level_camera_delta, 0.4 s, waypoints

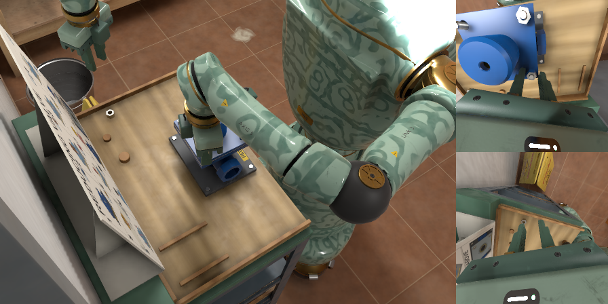R -254 752 704, 0 100 1, 45 -1 89, 27. L -13 769 485, 0 100 0, 21 0 -98, 27. Base. Camera 898, 4 84 53, 100 -4 0

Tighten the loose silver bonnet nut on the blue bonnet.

R500500500 L500500500500398500500 B500500500
